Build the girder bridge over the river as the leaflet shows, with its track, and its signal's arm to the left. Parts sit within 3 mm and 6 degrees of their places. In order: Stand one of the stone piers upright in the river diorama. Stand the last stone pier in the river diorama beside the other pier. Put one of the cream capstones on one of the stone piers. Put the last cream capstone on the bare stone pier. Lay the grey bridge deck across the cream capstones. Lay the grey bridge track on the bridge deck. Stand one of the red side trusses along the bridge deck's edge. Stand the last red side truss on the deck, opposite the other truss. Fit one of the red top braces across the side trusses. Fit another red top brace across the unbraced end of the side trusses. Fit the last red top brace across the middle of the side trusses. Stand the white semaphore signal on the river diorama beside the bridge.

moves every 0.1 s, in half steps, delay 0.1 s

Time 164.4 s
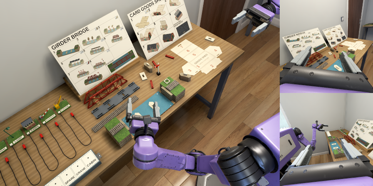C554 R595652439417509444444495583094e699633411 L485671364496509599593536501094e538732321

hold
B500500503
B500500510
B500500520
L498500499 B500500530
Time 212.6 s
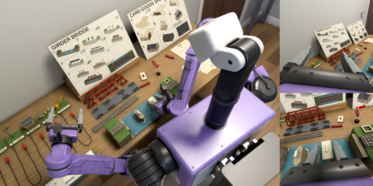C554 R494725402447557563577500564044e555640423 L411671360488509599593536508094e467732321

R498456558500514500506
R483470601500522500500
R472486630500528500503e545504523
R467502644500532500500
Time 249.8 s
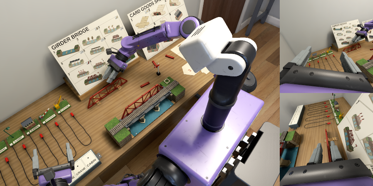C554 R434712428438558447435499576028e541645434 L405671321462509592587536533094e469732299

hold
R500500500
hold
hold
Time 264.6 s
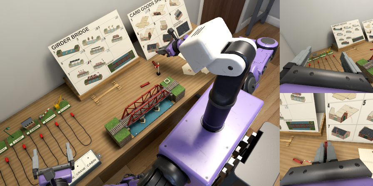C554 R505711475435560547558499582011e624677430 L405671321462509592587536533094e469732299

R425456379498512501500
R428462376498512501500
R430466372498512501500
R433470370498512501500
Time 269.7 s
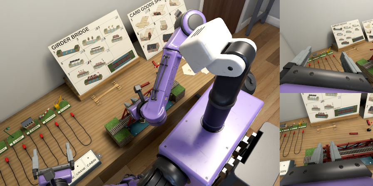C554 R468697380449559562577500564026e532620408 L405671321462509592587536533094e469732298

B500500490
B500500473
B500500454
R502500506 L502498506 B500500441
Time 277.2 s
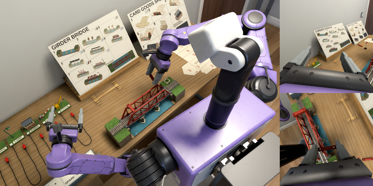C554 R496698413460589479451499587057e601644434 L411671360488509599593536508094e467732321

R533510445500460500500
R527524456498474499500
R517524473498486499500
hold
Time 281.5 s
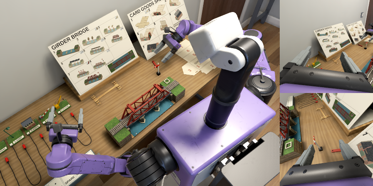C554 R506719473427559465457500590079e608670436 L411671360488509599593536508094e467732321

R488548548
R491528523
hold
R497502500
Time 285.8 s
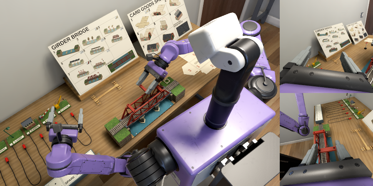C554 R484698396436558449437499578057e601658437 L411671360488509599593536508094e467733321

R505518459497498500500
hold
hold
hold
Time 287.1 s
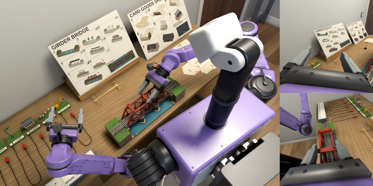C554 R484704390437558448436500577057e600660437 L411671360488509599593536508094e467733321

hold
R500502500501500498515
hold
hold
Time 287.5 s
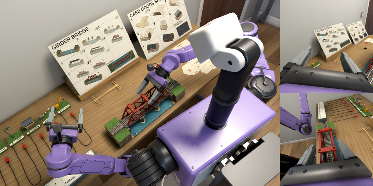C554 R484704390437558448436500577072e600660437 L411671360488509599593536508094e467733321

R500500500
hold
hold
R508484506
R517468517500500500495
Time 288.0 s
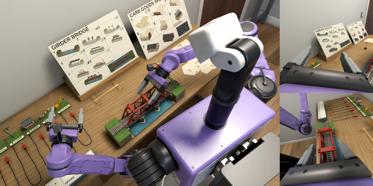C554 R484704390437558448436500577072e599660437 L411671360488509599593536508094e467733321

R530460541
R540464564499500502480
R548480591500502500500
R552492612500502500480
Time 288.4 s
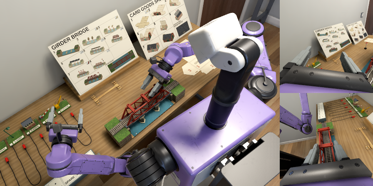C554 R490698399437558448436500577047e608660436 L411671360488509599593536508094e467733321

R551504624500504500500
R551512628500506500500
R551520628500506500500
R549526630501506498500
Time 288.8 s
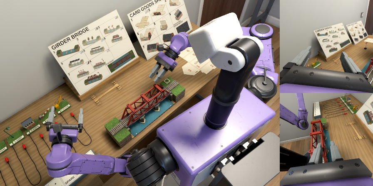C554 R497699417436558450438500579027e614662434 L411671360488509599593536507094e467733321

R547530630501506498500
R545536629501508498500
R542542627501508498500
R540548625503508500500
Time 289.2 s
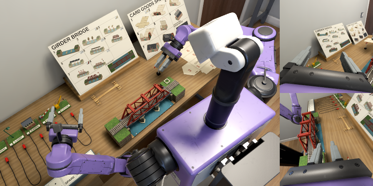C554 R504704437434558452441500581027e618664433 L411671360488509599593536508094e467733321

R534558621
R525568612501504498500
R511580584501504498500
R497580555
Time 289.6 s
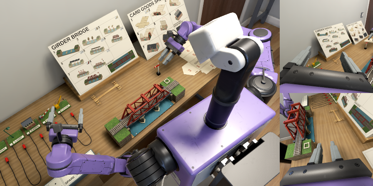C554 R510713457433559454443500582027e615667434 L411671360488509599593536508094e467733321

R493560527
R495534511
hold
hold
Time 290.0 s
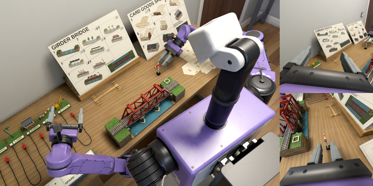C554 R509723462433559455444500583027e610671435 L411671360488509599593536508094e467733321

hold
hold
R487524493
R476548485
R470562481
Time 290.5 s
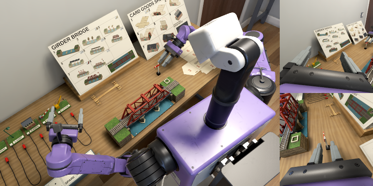C554 R508724461433559456444499583027e610671435 L411671360488509599593536508094e467733321

R471558482
R478544486
R485532489
R492518494
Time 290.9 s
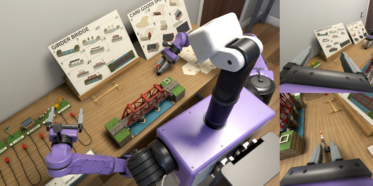C554 R504733459433559455444500583027e606675436 L411671360488509599593536508094e467733321

hold
hold
R500500500500500500472
hold
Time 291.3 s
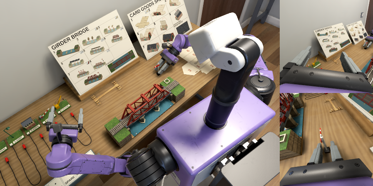C554 R503735458433559456444499583027e605677436 L411671360488509599593536508094e467733321

hold
R500500500
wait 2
R501482498
R502462494
R506440482500498500500
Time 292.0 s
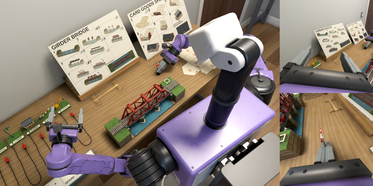C554 R503734458433559455444500583004e606676436 L411671360488509599593536508094e467733321

R513428462500496500500
R522420439500492500500
R529420420500488500500
R535426404498486499500
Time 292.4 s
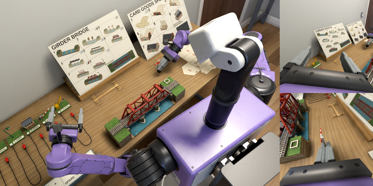C554 R505724453434559455443499582004e611672435 L411671360488509599593536508094e467733321

R537436398498484499500
R535452404498486499500
R531470413499488502500
R524494433
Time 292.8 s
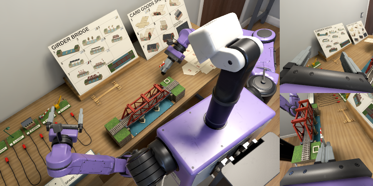C554 R511713437438560450437499578004e622667431 L411671360488509599593536508094e467733321

R517514453
R510518473
hold
hold
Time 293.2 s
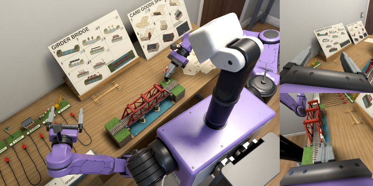C554 R513714429438559448435499576004e625667430 L411671360488509599593536508094e467733321

hold
hold
R500504500501498498500
R500508500
R500510500
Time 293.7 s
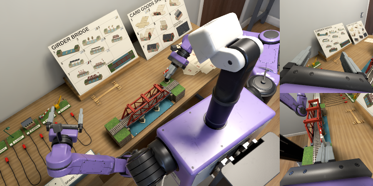C554 R513714429439559448435499576004e625668430 L411671360488509599593536508094e467733321

R500512500
R500514500
R500516500
R500512500
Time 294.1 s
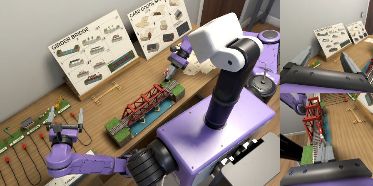C554 R513716429439560447434499575004e625668430 L411671360488509599593536508094e467733321

R500508500
hold
hold
R500502500498500499515
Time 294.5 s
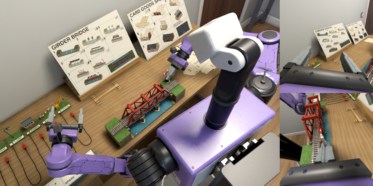C554 R513718429439559447434499575004e624668430 L411671360488509599593536508094e467733321

hold
R500502500
hold
hold
hold
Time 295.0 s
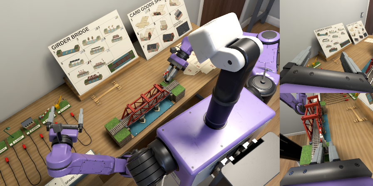C554 R513718429440559447434500575019e624668430 L411671360488509599593536508094e467733321

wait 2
R512488511
R526474522502500501504
R540456534
R546440538500500500517
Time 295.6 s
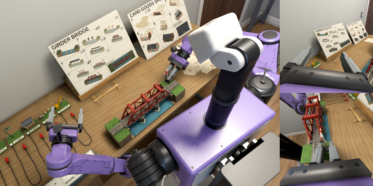C554 R516716431439559447434500575023e626667429 L411671360488509599593536508094e467733321

R545416540
R543396539
R543390539
R543400536
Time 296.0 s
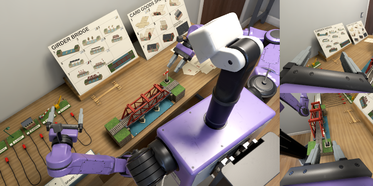C554 R522705436439559447434500575040e630665427 L411671360488509599593536508094e467733321

R533430526
hold
hold
hold
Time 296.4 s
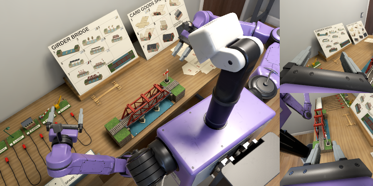C554 R528692441439559447434500575040e632662426 L411671360488509599593536508094e467733321

hold
hold
hold
R500500500
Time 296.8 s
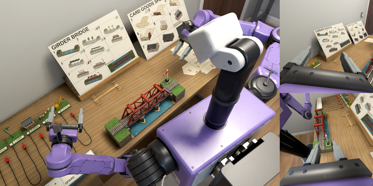C554 R528691441439559447434500575040e632662426 L411671360488509599593536508094e467733321

hold
hold
hold
hold
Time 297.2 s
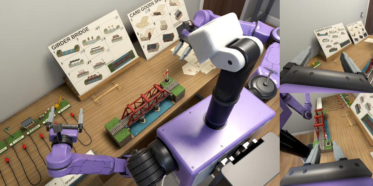C554 R528691441439559447434500575040e632662426 L411671360488509599593536508094e467733321

done
